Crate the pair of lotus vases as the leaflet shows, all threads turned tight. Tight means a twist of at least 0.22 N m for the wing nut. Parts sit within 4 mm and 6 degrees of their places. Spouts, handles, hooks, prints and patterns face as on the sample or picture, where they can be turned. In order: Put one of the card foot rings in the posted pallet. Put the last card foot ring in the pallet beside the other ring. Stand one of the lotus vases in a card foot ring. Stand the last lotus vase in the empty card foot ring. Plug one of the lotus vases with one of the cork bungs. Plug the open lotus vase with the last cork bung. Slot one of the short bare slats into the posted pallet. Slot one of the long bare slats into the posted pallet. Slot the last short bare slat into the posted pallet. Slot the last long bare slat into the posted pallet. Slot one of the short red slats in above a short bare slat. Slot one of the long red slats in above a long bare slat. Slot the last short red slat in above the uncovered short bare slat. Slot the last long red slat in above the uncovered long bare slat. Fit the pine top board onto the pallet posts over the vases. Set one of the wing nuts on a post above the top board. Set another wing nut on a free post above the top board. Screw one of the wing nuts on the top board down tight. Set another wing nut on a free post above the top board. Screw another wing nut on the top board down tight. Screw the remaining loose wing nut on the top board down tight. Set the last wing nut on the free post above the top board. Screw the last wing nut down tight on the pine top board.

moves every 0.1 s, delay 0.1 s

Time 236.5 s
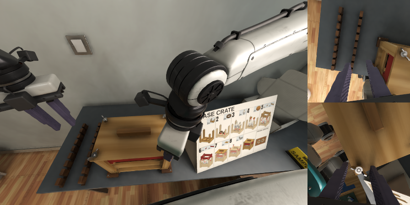C546 R510586281500600500529500596049e580505305 L420577298500600500592500539034e369516244 E488546

R500500500500448500500
R500500500501448500500
R500500500500449500500
R500500500500452500500e500508503
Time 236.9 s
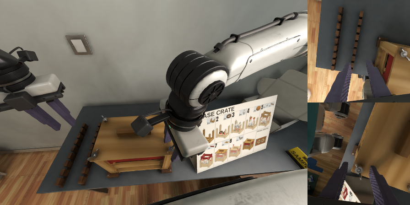C546 R510586281500600500453500588049e580510307 L420577298500600500592500539034e369516244 E488546

R500500500500470500500
R500500500
R500500500500499500500
hold
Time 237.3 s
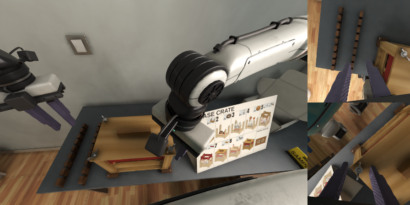C546 R510586281500600500431500573049e580511307 L420577298500600500592500539034e369516244 E488546

R500499500
R500494500498500497500
R503490501495499495500
R516493505496496497500
R530498506498493499500
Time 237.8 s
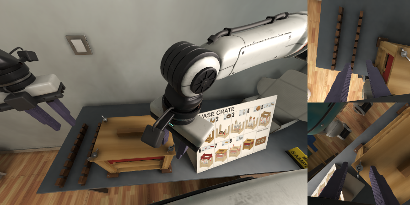C546 R513583282505600495430507571049e582511306 L420577298500600500592500539034e369516244 E488546

R531500496500491500500
R521500485500490500500
R506500475499490500500
R492501471499491500500e479491507
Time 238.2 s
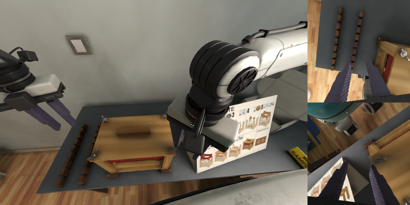C546 R522583276504600495420506560049e590513303 L420577298500600500592500539034e369516244 E488546

R480501478499491500500e465489511
R474500488499490500500e462492511
R476500506499490500500
R483500521499490501500
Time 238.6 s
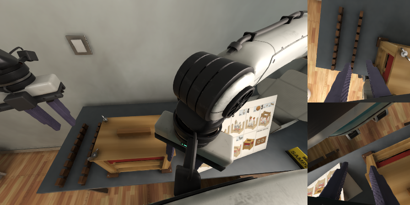C546 R513584272506600495412508548048e576510308 L420577298500600500592500539034e369516244 E488546

R496500532499491502500
R510501535500491501500
R522501527500491501500
R527500512500490501500
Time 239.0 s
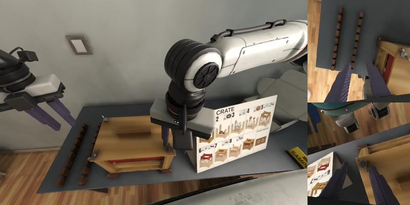C546 R516584284505600495406506535049e585516306 L420577298500600500592500539034e369516243 E488546

R524500495500490500500
R517500481500491500500e512496492
R505500472500491500500e495493500
R492500469500490500500e478492509
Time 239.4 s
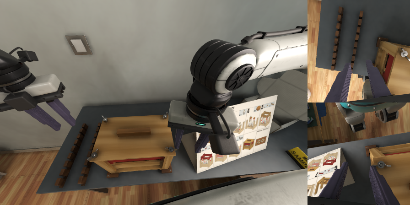C546 R522584278504600496402505521049e591516303 L420577298500600500592500539034e369516243 E488546

R481501478499490500500e468494513
R475500494498491500500e467496511
R477500513498491500500
R483500527499490501500
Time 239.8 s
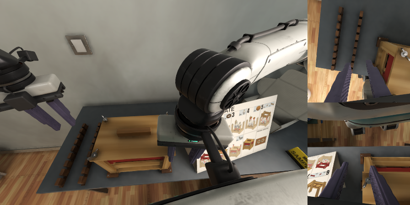C546 R514584275506600495400506506048e579514308 L420577298500600500592500539034e369516244 E488546

R495500534499490501500
R508500535500491501500
R519501523500491501500
R525501507500491501500
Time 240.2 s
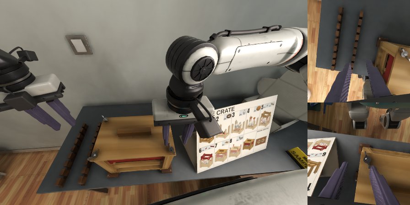C546 R516584288505600494400504491049e587519307 L420577298500600500592500539034e369516243 E488546

R523500489501490500500
R516500475500490500500e511497494
R503500469499490500500e495492501
R492500471499490500500
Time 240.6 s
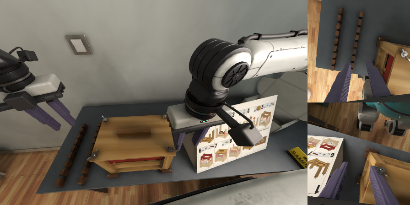C546 R522584280505600495403504477049e591519304 L420577298500600500592500539034e369516244 E488546

R480500486499491500500
R474500501499491500500
R474500517499490501500
R481500530499490501500
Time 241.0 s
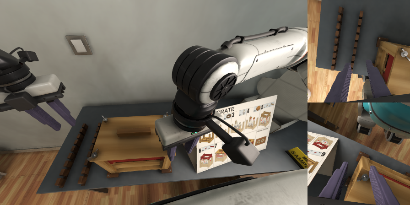C546 R513584279506600495407503462049e580518309 L420577298500600500592500539034e369516244 E488546

R494500535500491501500
R507501530500491501500
R519501516500491501500e525504491
R527500501500491501500
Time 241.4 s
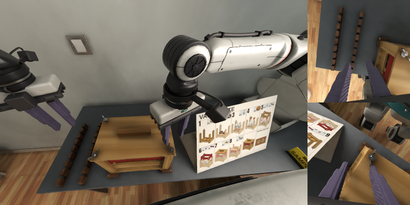C546 R515584291505600495414502450049e586522307 L420577298500600500592500539034e369516243 E488546

R525500484500490500500
R517500473500490500500
R503500472499490500500
R489500478499491500500
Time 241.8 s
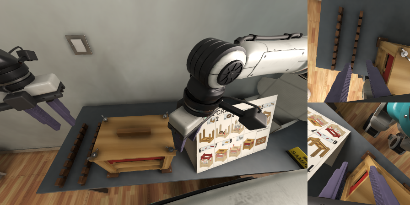C546 R521584282504600496422501437048e591522305 L420577298500600500592500539034e369516244 E488546

R476500491499491500500
R469501504499490500500e467498513
R472501518499490501500e477500508
R480500527500492501500
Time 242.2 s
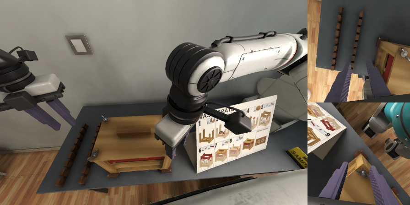C546 R511584283506600495432500427049e579521310 L420577298500600500592500539034e369516244 E488546

R491500520500495501500
hold
hold
hold
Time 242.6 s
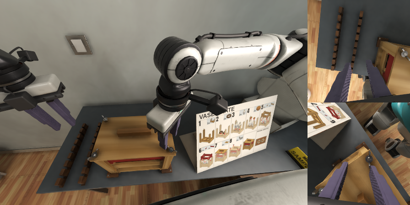C546 R509584288505600495436499423049e578522310 L420577298500600500592500539034e369516244 E488546

R503502487502500501500
R506504475503500503500
R504505479503500504500
R501505491502500503500
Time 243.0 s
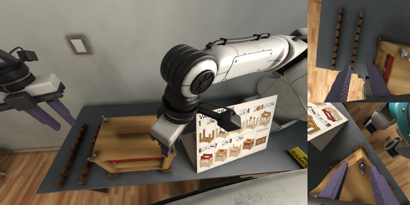C546 R510586281501600499436500424049e579522310 L420577298500600500592500539034e369516244 E488546

R499504497
R500502499500500500500
hold
R500500500500500500460
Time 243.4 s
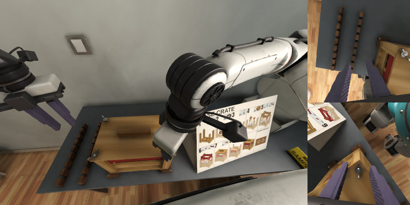C546 R510587280500600500436500424049e579522310 L420577298500600500592500539034e369516244 E488546

R500500500500500500460
R500500500500500500460
R500500500500500500460
hold
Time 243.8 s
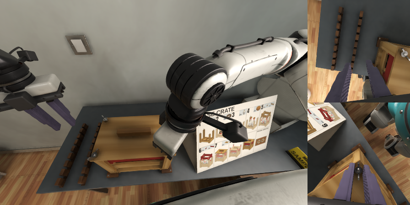C546 R510587280500600500436500424016e579522310 L420577298500600500592500539034e369516244 E488546

hold
R500500500500503500500
R500500500500520500500
R500500501500538500500e502492498
